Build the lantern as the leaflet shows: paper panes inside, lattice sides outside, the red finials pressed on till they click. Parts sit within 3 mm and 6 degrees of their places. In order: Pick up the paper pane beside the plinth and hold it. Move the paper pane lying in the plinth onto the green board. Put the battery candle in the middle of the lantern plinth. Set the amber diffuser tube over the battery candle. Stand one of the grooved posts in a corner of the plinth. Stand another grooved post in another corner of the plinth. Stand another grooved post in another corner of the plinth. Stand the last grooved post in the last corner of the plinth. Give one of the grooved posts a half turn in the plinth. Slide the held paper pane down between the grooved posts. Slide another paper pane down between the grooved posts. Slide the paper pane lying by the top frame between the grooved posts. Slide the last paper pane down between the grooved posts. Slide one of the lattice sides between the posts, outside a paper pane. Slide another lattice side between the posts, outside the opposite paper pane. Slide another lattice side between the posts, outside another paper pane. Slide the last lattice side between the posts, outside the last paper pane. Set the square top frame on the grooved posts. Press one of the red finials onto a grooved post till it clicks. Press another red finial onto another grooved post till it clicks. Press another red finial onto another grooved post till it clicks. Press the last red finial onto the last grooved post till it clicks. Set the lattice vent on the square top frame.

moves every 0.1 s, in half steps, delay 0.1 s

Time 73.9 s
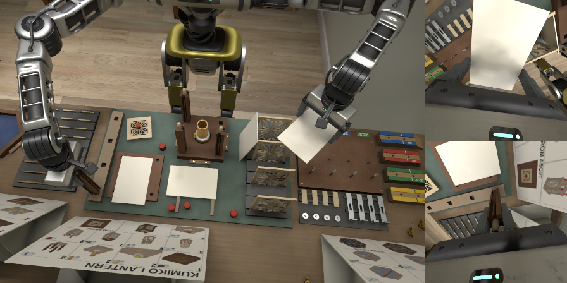C564 R414695315500600500492500400024e397633385 L577677350500600500431500572103e617620410

hold
R500500500
Re502490501
hold
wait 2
R500476500
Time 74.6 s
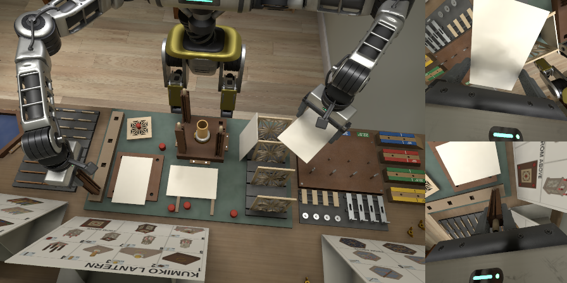C564 R414695315500600500492500400024e397631385 L577676350500600500430500572103e617621410

R500452500
R500440504
R500440513500504500500
R507436533500514500500
R522430552500526500500
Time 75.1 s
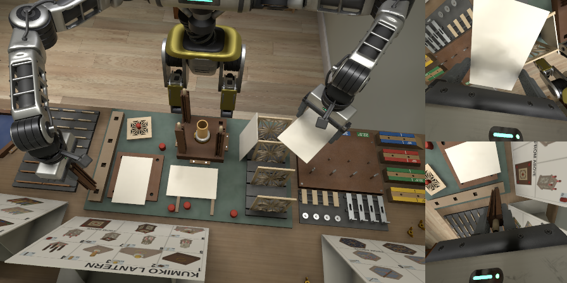C564 R414683317499600500491500400024e396626387 L577677350500600500431500572103e617620410

R540430562501532498500
R550436563501536498500
R560442561502538501500
R567444561503538499500
R570448560501536498500e502464513
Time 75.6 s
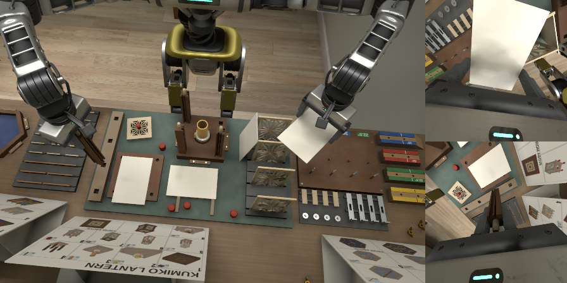C564 R425665332499600500463499407024e389617395 L577677350500600500431500572103e617621410

R573452559500536500500
R576456558500538500500
R578458557501538498500
R581462556501536498500
R584466556501536498500
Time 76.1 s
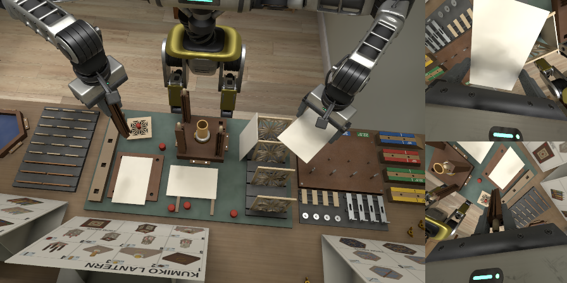C564 R444653348500600499433499426024e392608396 L577677350500600500431500572103e617621410

R585472557503538499500e540458492
R586476555500538500500
R587482553500538500500
R590488552501538498500
R591496550501538498500
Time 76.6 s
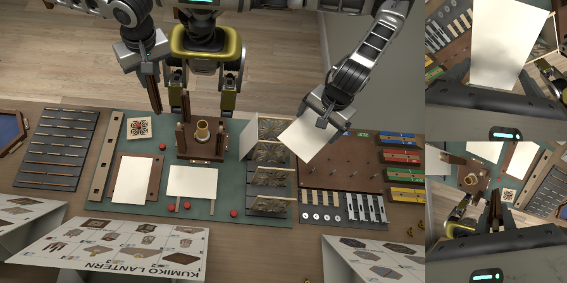C564 R468645363500600500412500453024e403597394 L577676350500600500431500572103e617620410

R590506548500538500500
R589518545500538500500
R589530541501536498500e576474493
R584546533501534498500
R578560528498530499500
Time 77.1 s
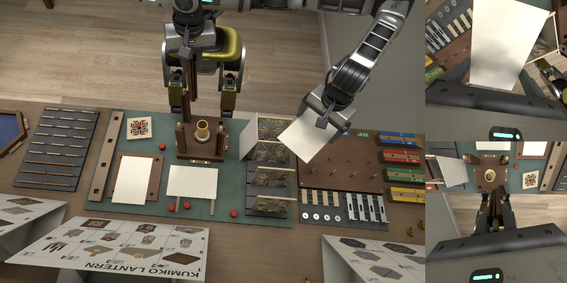C564 R492648376500600500401500486024e422589391 L577677350500600500431500572103e617620410

R567574519498524499500
R555584511501518498500
R542586502501510498500
R530582495
R519566494
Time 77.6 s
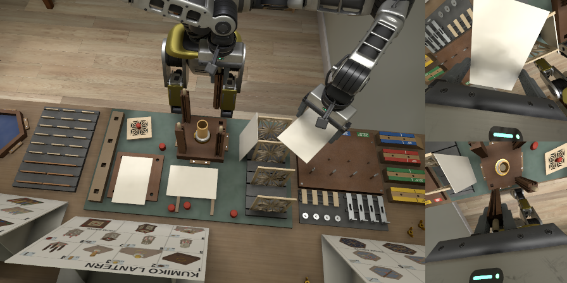C564 R509669381500600500400500507024e441592386 L577677350500600500431500572103e617620410

R509548496
R505538496
R505536496
R505530496
R502522496
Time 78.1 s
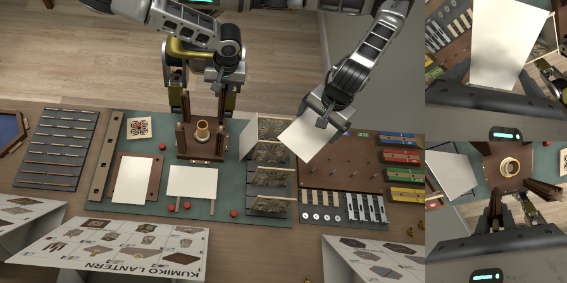C564 R512683380500600500400500506024e447598383 L577676350500600500431500572103e617620410

R501512498
hold
R500500500
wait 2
R500502500500502500500
R499506502500504500500
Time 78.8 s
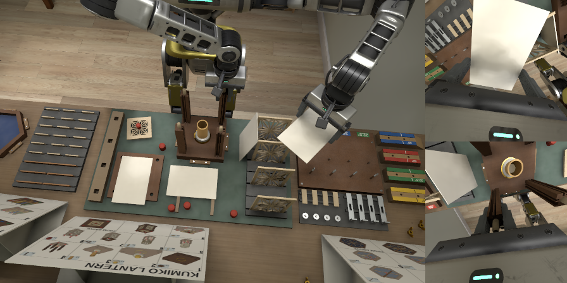C564 R513686379500600500400500507024e448600382 L577677350500600500431500572103e617620410

R501510503
R502512501
R500512500
R500510500
R500510500
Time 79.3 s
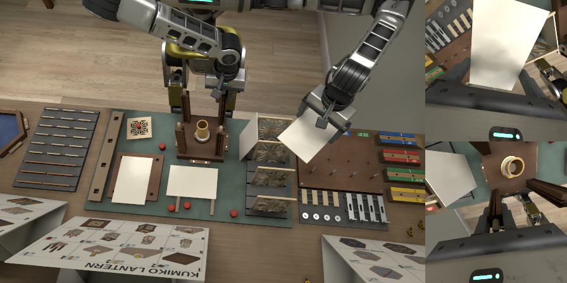C564 R513689380500600500400500508024e448601382 L577677350500600500431500572103e617620410

R500510500
R500510500
R500512500
R500512500
R500510500
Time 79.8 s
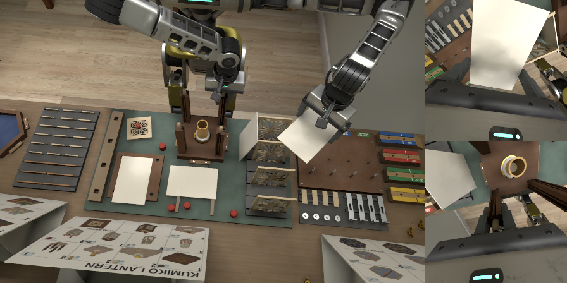C564 R513692380500600500400500508024e449602381 L577676350500600500431500572103e617620410

R500508500
hold
hold
R500500500
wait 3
R500500500500500500514
hold
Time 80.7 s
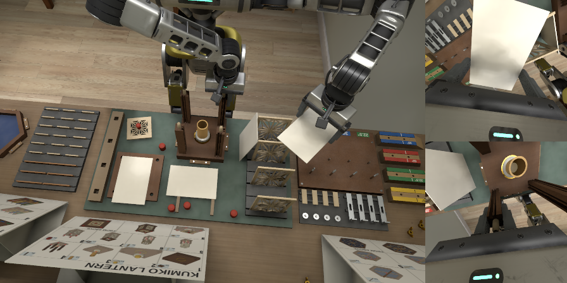C564 R513693380500600500400500508024e450603381 L577677350500600500431500572103e617620410

hold
hold
hold
hold
hold
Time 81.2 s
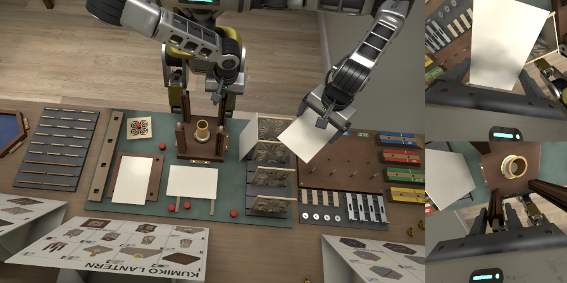C564 R513693380500600500400500508038e450603381 L577676350500600500431500572103e617620410

R500470500
R500438500
R500426500
R498428495500500500504
R498436470
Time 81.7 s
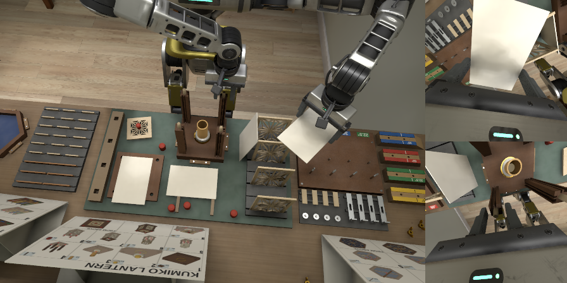C564 R513682380500600500400500508038e447598383 L577676350500600500431500572103e617620410

R494450443
R494474418
R492498403
R493518406502500501500
R493530419
